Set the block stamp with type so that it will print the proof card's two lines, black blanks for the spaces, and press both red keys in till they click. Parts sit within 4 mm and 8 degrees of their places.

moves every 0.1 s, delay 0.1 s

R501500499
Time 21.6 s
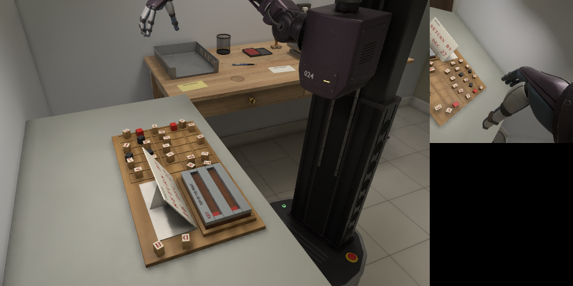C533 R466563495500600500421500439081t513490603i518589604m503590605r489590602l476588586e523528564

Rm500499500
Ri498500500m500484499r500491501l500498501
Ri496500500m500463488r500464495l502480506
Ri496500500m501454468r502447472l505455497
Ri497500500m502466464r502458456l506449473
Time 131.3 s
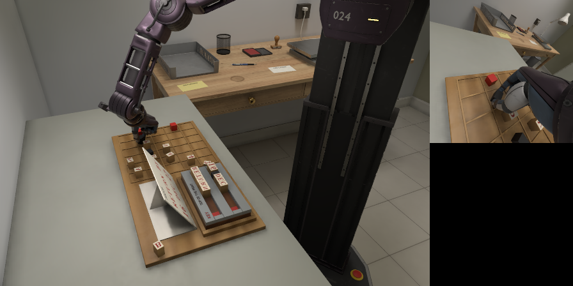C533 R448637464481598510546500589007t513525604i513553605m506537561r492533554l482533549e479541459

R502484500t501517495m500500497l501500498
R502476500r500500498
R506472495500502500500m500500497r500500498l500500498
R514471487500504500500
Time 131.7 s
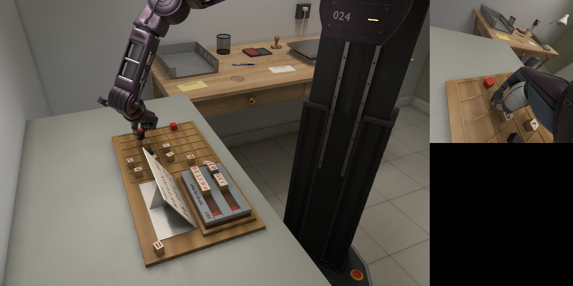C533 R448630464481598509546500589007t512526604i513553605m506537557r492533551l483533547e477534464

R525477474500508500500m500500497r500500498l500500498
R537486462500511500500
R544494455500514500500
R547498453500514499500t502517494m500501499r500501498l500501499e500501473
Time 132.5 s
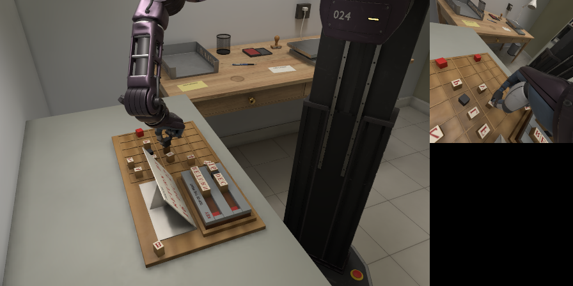C533 R476622434484598515570501571007t512526604i513553605m506538553r492534548l482534544e477531449

R546500453499515499500
R547500453499514499500
R546499453499514500500
R547500454500514500500r500501500
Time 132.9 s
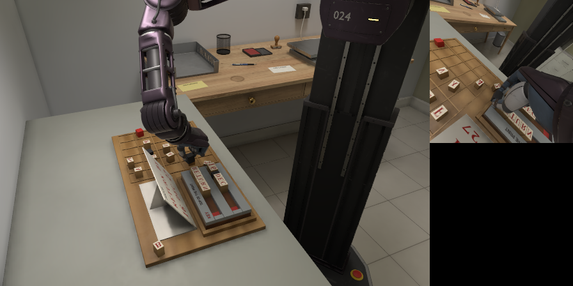C533 R493622416488598517583500556007t512526604i513553605m506538552r491535547l482535543e480535438

R544500456500514500500
R538501462500512500500
R529501471499509500500
R518502483499506500500
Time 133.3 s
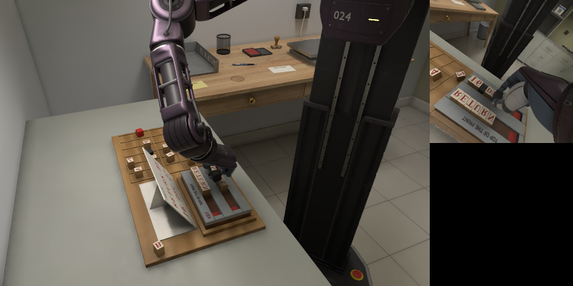C533 R509623399491598520591501541007t512526604i513553605m506538552r491536547l482535543e485538427

R509502493
R503501498
hold
hold
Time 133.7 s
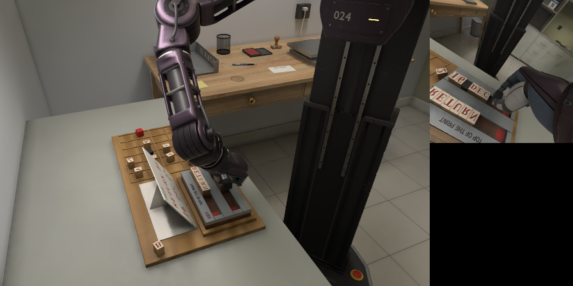C533 R512623396492598519593501537007t513526604i513553605m506538552r491536547l482535543e486539426

hold
hold
hold
R501499501
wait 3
R501507501500501499500
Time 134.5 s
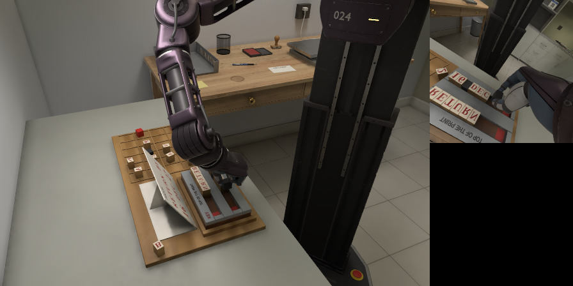C533 R512623396492598519593501537007t513526604i513553605m506538552r491536547l482535543e486539426

R500513501
R501517501500501499500
R501515501
R501511502
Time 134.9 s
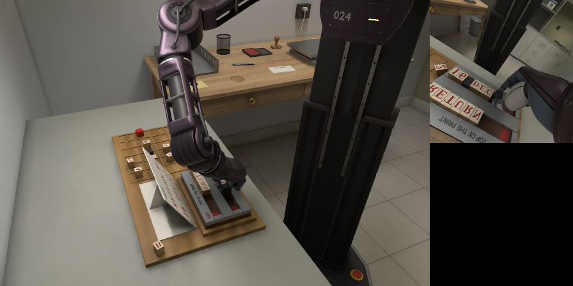C533 R512629396493598519593499536007t512526604i513553605m506538552r491536547l482535543e488543425

R500506503
hold
hold
Rt503517494i502485495
